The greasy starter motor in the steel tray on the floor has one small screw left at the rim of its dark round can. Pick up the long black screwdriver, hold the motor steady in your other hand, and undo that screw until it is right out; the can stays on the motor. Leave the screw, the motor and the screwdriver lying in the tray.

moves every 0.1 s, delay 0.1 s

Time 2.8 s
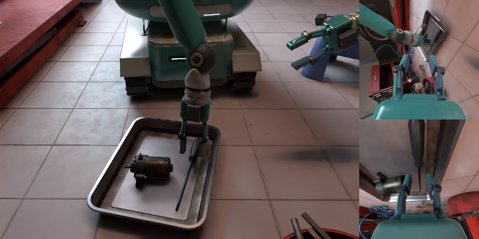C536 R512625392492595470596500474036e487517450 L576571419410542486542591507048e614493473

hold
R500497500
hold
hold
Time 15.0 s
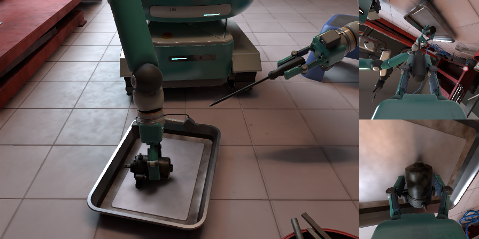C536 R488633383506596473497473404068e468527448 L572580417411543486532538413022e612500470

R500498500500500500460
R500498500500500500460
R500498500500500500460
R500499500500500500460
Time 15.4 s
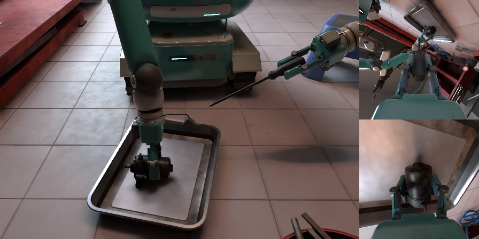C536 R488633383506596473497473404053e468527448 L572580417411543486532538413022e612500470

R500499500500500500490
R500499500500500500490
R500499500500500500490
hold
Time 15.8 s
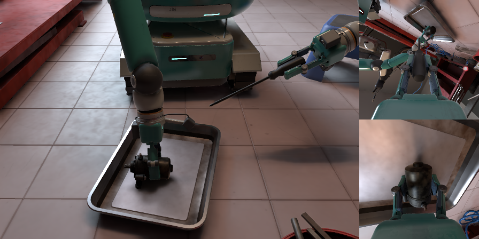C536 R488633383506596473497473404053e468527448 L572580417411543486532538413022e612500470

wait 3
R501496503500498500500
R501493507500496500500
R503489513499492500500
R504487519499487500500
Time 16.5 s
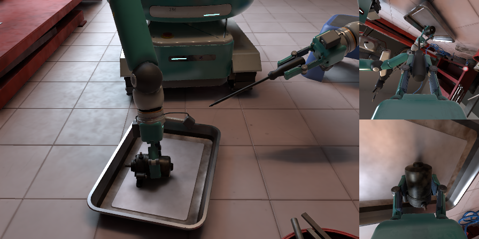C536 R488633385506596473500473404053e467525448 L572580417411543486532538413022e612500470

R505489525500484500500
R504493528500483500500
R505497529500482500500
R505500529501482500500
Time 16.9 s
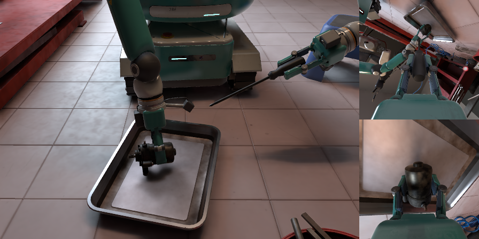C536 R490630393511596474518472406053e463515446 L572580417411543486532538413022e612500470

R505502525501484500500
R503502520500487500500
R502502513500492500500
R501502507500496500500
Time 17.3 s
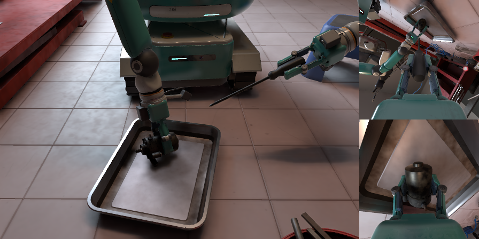C536 R492631405518596478543473414053e461512446 L572580417411543486532538413022e612500470

R500501503
R500501500500500500515
hold
hold
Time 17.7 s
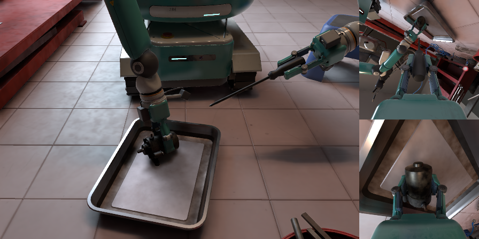C536 R493633407519596479546473415054e460514446 L572580417411543486532538413022e612500470

hold
hold
hold
R499496501500500501500
R498491502501500503500
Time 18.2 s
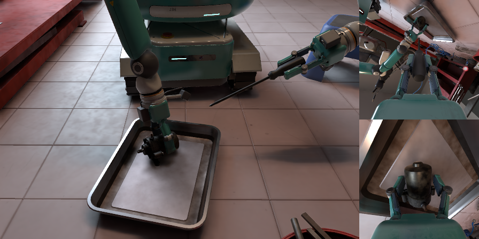C536 R493633407519596479546473415068e460514446 L572580417411543486532538413022e612500470

R497484503502500503500
R496480505503500503528
R495476505502500503500
R495475505502500503500
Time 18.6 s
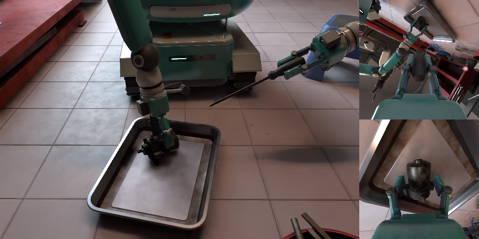C536 R491628408515597482547477415068e461508446 L572580417411543486532538413022e612500470

R494477502502501502500
R494482499502501502500
R493489494502501504500
R493495491504501506500
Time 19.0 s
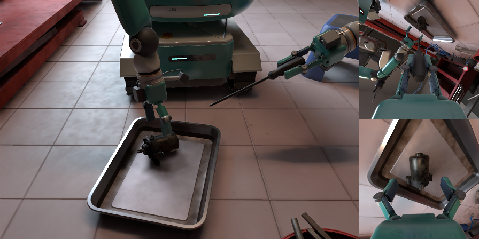C536 R489619409511598484547481414096e460499446 L572580417411543486532538413022e612500470

R494501491506501508500
R495504491507501509500
R495505492506501509500
R496504494504501507500
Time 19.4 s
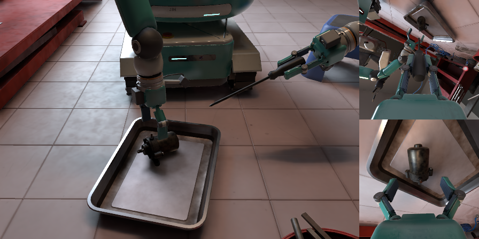C536 R486619405500600492547493412096e464502446 L572580417411543486532538413022e612500470

R498502496502500504500
R499501498501500502500
hold
hold
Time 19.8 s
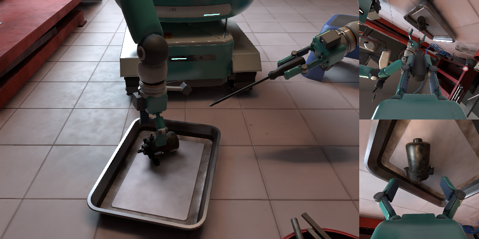C536 R485621403493600497547500411096e467507446 L572580417411543486532538413022e612500470

hold
hold
hold
R500504500
R500510500
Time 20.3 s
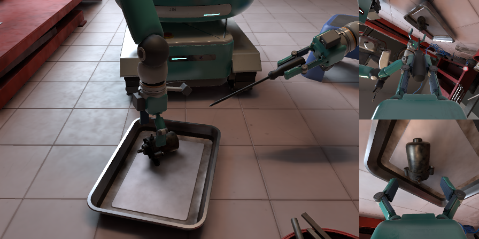C536 R485621403493600497546500411096e467507446 L572580417411543486532538413022e612500470

R499518500
R499522499
R499524499
R499521499499500499500
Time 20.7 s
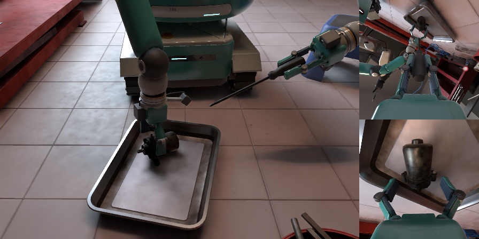C536 R485630403493600497546501411096e468515446 L572580417411543486532538413022e612500470

R499516500
R499511499
R500506499
R500502500
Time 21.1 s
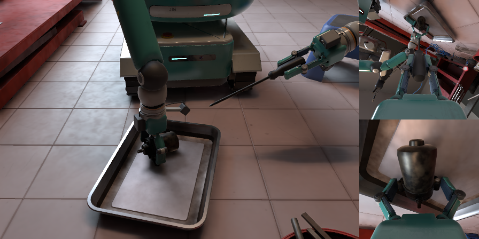C536 R484637402494600496546500411096e468523447 L572580417411543486532538413022e612500470

R500500500
hold
hold
R500498500500500500460
R500498500500500500460
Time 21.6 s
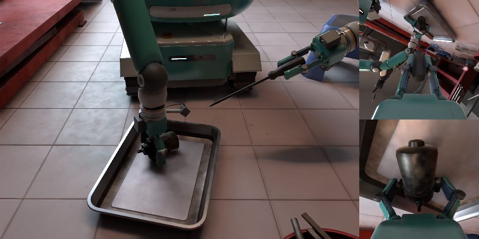C536 R484637403494600496546500411096e468525448 L572580417411543486532538413022e612500470

R500498500500500500460
R500498500500500500460
R500499500500500500490
R500499500500500500490
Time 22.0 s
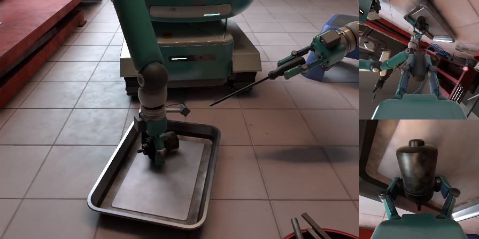C536 R484637403494600497546500411085e469524448 L572580417411543486532538413022e612500470

R500499500500500500490
hold
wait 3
R500495500500501499500
R500490501501501498500 L499499501
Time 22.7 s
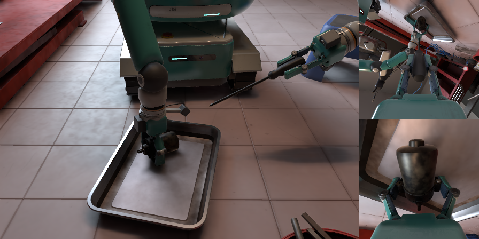C536 R484637403494600497547500411085e469524448 L572580417411543486532538413022e612500470

R500486502502501494500 L496501503499498500500
R500485505505501490500 L492505507499496500500
R500488506507501487500 L485512514500492501500
R500493507507502485500 L478517520500489501500
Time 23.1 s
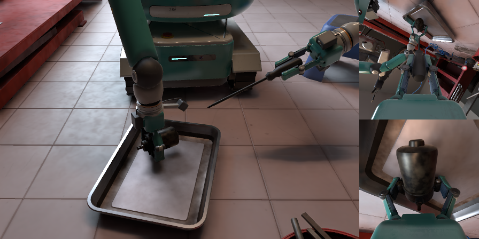C536 R484634404502600501545500411085e465520447 L570581418411543483535538414022e612499471

R500497507507502484500 L474521524500488500500
R500499508508502484500 L473522523500488499500
R501499507507502486500 L472521516500491500500
R501499505505502488500 L472518507500494500500
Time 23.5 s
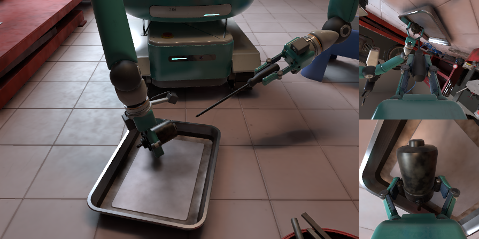C536 R485633407523597511543500409085e458523447 L560590427415542467549538421022e614499472

R500498503503501492500 L472515497500497500500
R500498502502500495500 L473513491
L474511488
L476510489
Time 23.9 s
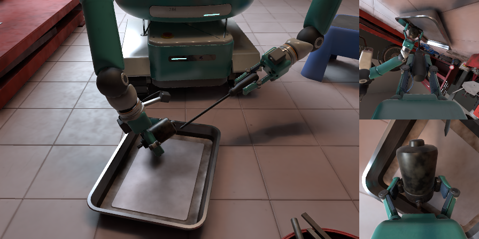C536 R485633409536592516541500409085e455527449 L548598427417542463553538424022e609505468

L482508491
L487505495
L493501497
L497499499
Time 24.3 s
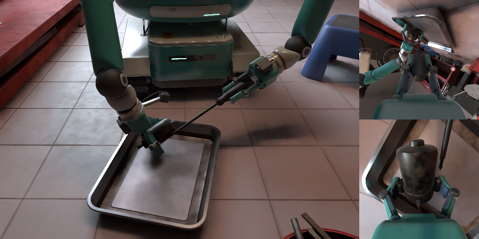C536 R485633409536592516541500409085e455528449 L539603423417542463553538424022e602510464

hold
hold
hold
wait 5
L498502497
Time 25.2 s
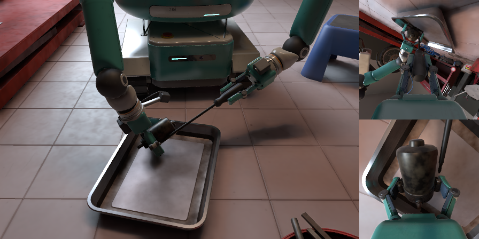C536 R485634409536592516541500409085e455528449 L538603423417542463553538424022e602510463

L495504495
L494503496
L495501498
L497500499
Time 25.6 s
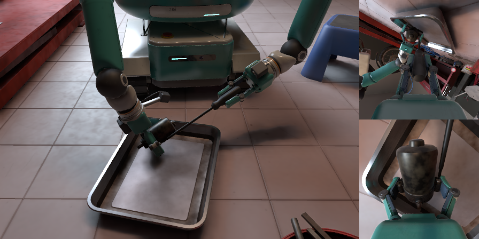C536 R485634409536592516541500409085e455528449 L537605422417542463553538424022e600512463

L497500499
L496500498
L496500498
R500496501
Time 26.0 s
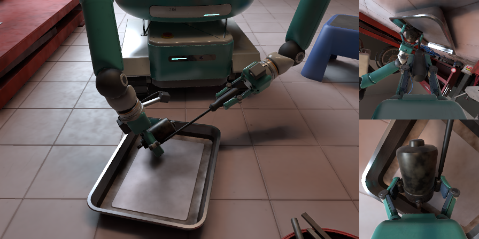C536 R485634409536592516541500409085e455528449 L535605421417542463553538424022e599513462

L498499500
hold
hold
L495501498
L493502497503498501500
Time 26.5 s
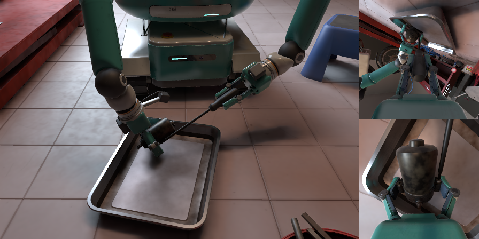C536 R484633409536592516540500408085e454528449 L535605421417542463553538424022e598513462

L493502498519489508500
L494501498536481516500
R505496503500498499500 L495501498545477520500
R505496503 L496500498547476520500
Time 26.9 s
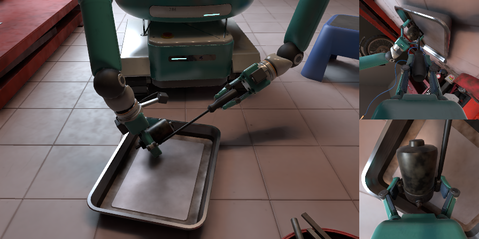C536 R484634408536592515539500408085e454528449 L534606420417541463555569453022e598514462

L496500499547476521500
L495500499547475521500
L495501499547475521500
L496500498547476521500
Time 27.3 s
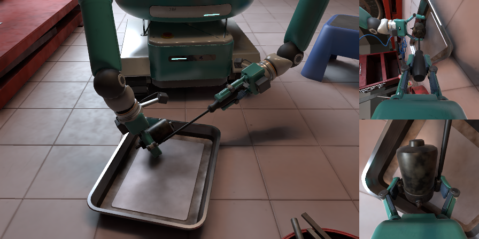C536 R484634408536592516539501408085e454528449 L534606420417542463533590528022e598514462

L496500498547475521500
L495500499547475521500
L495500499547475521500
L496500499545476521500
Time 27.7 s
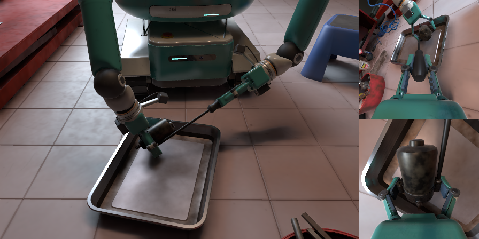C536 R484634408536592515539500408085e454528449 L534606420417542463489552584022e597513461

L498499499534482516500
L501498500525486511500
L500498500530484513500
L499499499540478518500
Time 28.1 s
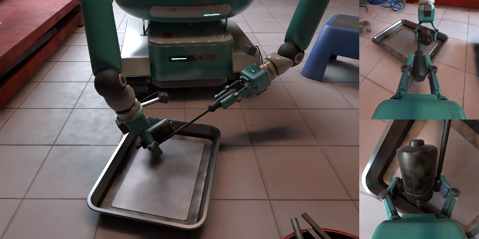C536 R484634409536592516540500408085e454528449 L535605421417543463460502592022e598513462

L498499499545476521500
L498499499546475521500
L498499499546475521500
L499499499547475521500
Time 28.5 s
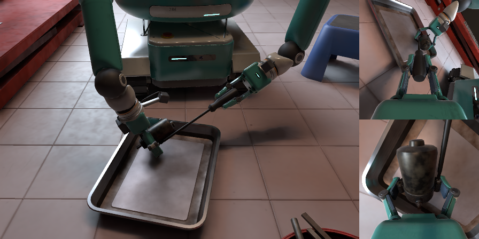C536 R484633408536592515540500408085e454528449 L535605421417542464444436553022e598513462

L499499499547475521500
L499499499547474521500
L498499499547474521500
L499499499544476520500
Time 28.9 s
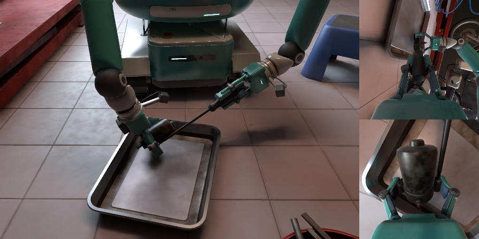C536 R484634409536592516540500408085e455528449 L535605421417542463464409478022e598513462

L500499499534482515500
L502498500521489509500
L507495503504497501500
L512492506489504495500
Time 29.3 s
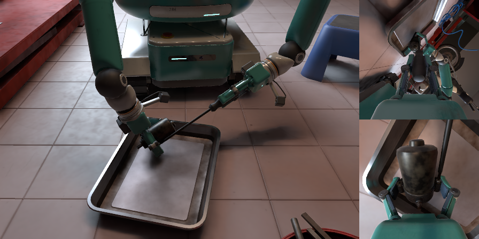C536 R485634409536592516541500409085e455528449 L535605421417542463488423437022e598513462

L509493505474513488500
L503496502463519483500
L500498500457522481500
L500498500456523480500
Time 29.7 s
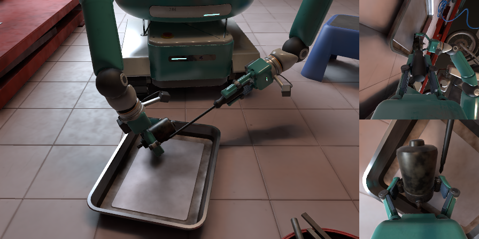C536 R485633409536592516541500409085e455527449 L538604422418542463463410479022e601511463

L500498500456523480500
L500498500456522480500
L500499500456522480500
L500499501456522480500
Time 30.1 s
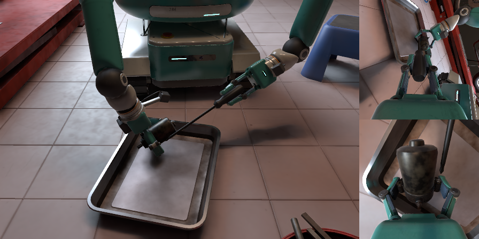C536 R485633409536592516541500409085e455527449 L538604422417542463444434549022e601511463

L500498500456523480500
L500498500456523480500
L500498500456522480500
L500498501456522480500
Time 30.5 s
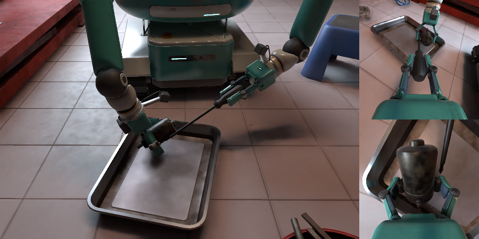C536 R485633409536592516541500409085e455527449 L538604422417542463458497591022e601511463

L500498501456522480500
L500498500456522480500
L500498500456523480500
L500498500456523479500
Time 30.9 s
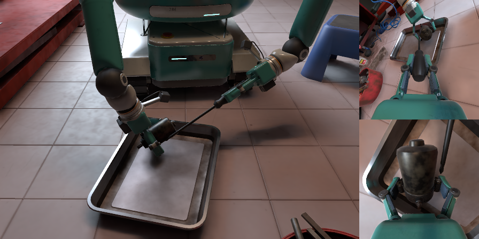C536 R485633409536592516541500409085e455527449 L538604422417542462496562578022e601511463

L500498500456522479500
L500498500456522480500
L500498500456522480500
L500498500456522480500
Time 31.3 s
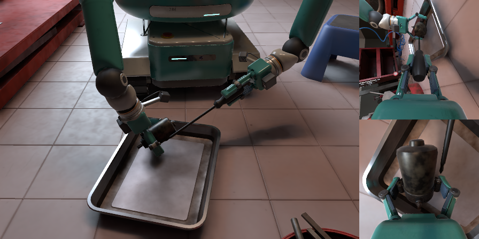C536 R485633409536592516541500409085e455527449 L538604422417542462537591520022e601511463

L500498500457523480500
L500498500456523479500
L500498500456522480500
L500498501459521481500
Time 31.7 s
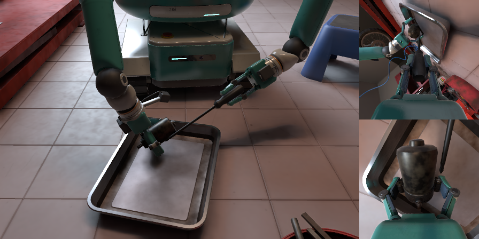C536 R485633409536592516541500409085e455527449 L538604422417542463556565450022e601511463

L500499501474513488500
L500498500
hold
L500498500500500500500
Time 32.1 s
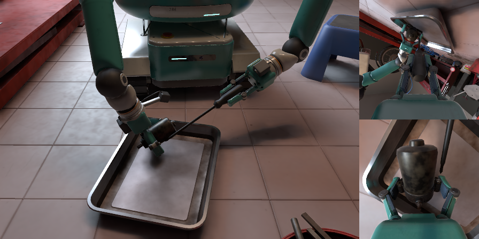C536 R485633409536592516541500409085e455527449 L538604422417542462554538425022e601511463

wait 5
L497499500
L494499500
L494500499
L495500499
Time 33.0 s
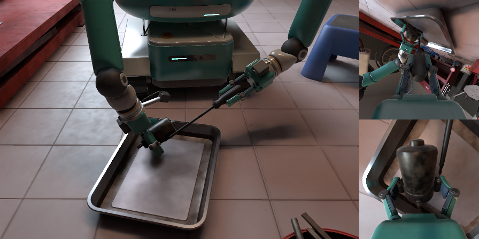C536 R485633409536592516541500409085e455527449 L537604422418542463554538425022e600511463

L497500498
L497499498
L497500498
L496500499
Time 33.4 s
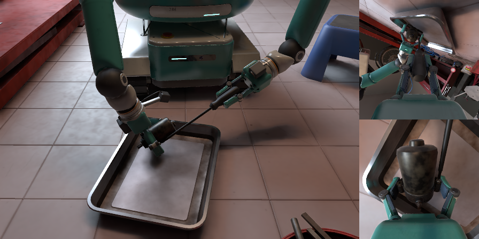C536 R485633409536592516541500409085e455527449 L535605422417542463554538425022e599512462

hold
L498499500
hold
hold
L498499500518491508500
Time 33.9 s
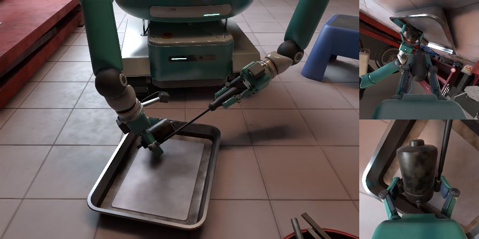C536 R485633409536592516540500408085e455528449 L535605421417542462554538425022e598512462

L498499500537481517500
L499499500544477521500
L499499500545477521500
L499499500546477521500
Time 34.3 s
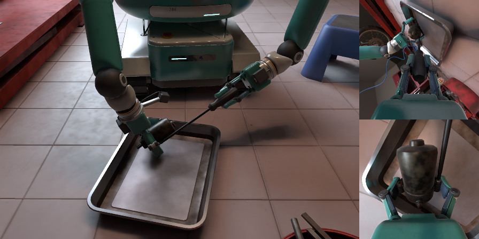C536 R485633409536592516540500408085e455528449 L535605421417542462554579470022e598513462

L498498500546477521500
L498499500545477521500
L499499500545477521500
L499499500545477521500
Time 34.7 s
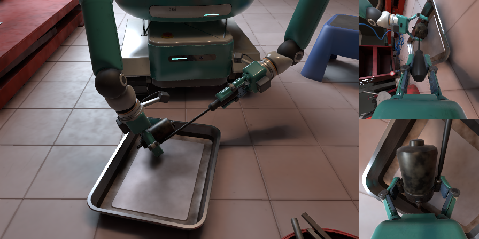C536 R484633409536592516540500408085e455528449 L535605421417542463525587543022e598512462

L499498500546477521500
L498498500546476521500
L498499500545476521500
L499499500545477521500
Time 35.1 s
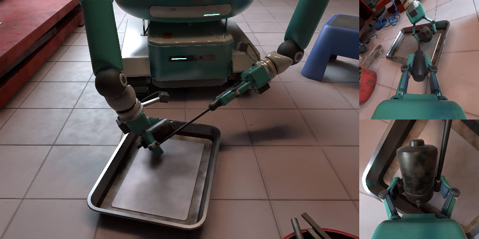C536 R485633409536592516540500408085e455528449 L535605421417542463486549586022e598512462

L499499500546477521500
L499499500546476521500
L498499500545476521500
L499499500545477521500
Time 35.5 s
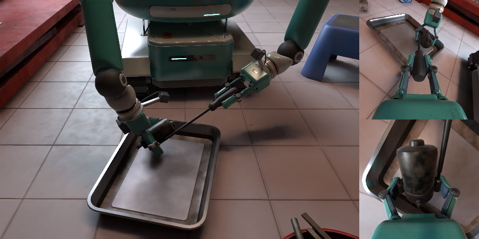C536 R485633409536592516540500408085e455528449 L535605421417542463448469580022e598512462

L499499500546477521500
L499499500546477521500
L498499500546476521500
L498499500545477521500
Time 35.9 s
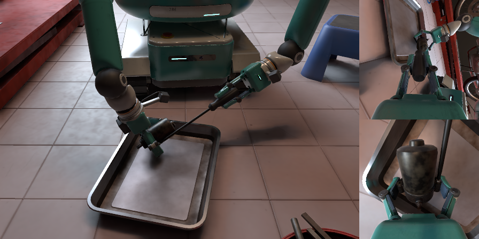C536 R485634409536592516540500408085e455528449 L535605421417542463448417521022e598513462

L499498500545477521500
L499498500546477521500
L499498500542479519500
L502497502520490509500
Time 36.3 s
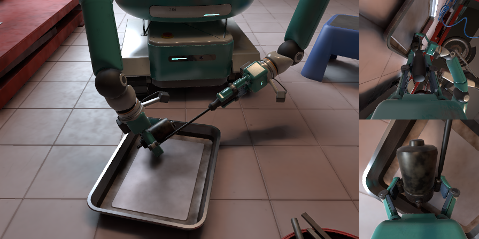C536 R485633409536592516540500408085e455528449 L535605421417542463480416449022e598512462

L506495503495502498500
L506496502474513488500
L502497501461520482500
L500498500455523479500
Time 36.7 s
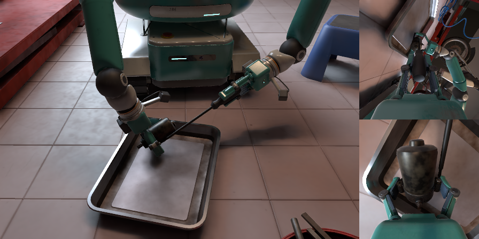C536 R485633409536592516541500409085e455527449 L536604422417542463471411464022e600511463

L500498500454524479500
L500498500454524479500
L500498501454524479500
L500498501453523479500
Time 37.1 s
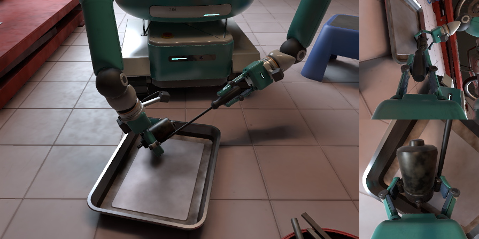C536 R485633409536592516541500409085e455527449 L536604422417542463445426538022e600511462

L500498500453523479500
L500498500454524479500
L500498500454524478500
L500498500453524478500
